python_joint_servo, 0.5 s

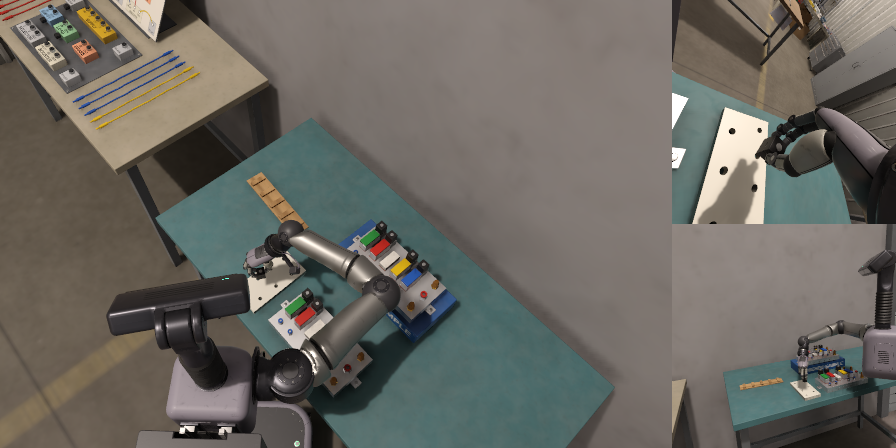R joints 92 51 80 108 -62 -56 -56, 422 -40 946, 1 1 -100, -19 98 0, 18, tips 12 23 104, 22 52 106, 3 54 105, -8 34 48. Torso joints 793. Base. Camera -231 -223 2323, 51 -2 -86, 2 -100 4
arm.servo_j([1.601, 0.890, 1.396, 1.881, -1.078, -0.986, -0.971])
arm.gripper.move(0.018)
arm.move_thumb(0.012, 0.023, 0.104)
arm.move_index(0.022, 0.052, 0.106)
arm.move_middle(0.003, 0.054, 0.105)
arm.move_ring(-0.008, 0.034, 0.048)
torso.move(0.793)
base.move(0.000, 0.000, 0.000)

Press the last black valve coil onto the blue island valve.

arm.servo_j([1.685, 1.405, 1.389, 2.135, -0.952, -1.380, -1.430])
arm.gripper.move(0.003)
arm.move_thumb(0.017, 0.056, 0.089)
arm.move_index(0.017, 0.034, 0.098)
arm.move_middle(0.004, 0.038, 0.097)
arm.move_ring(-0.008, 0.035, 0.047)
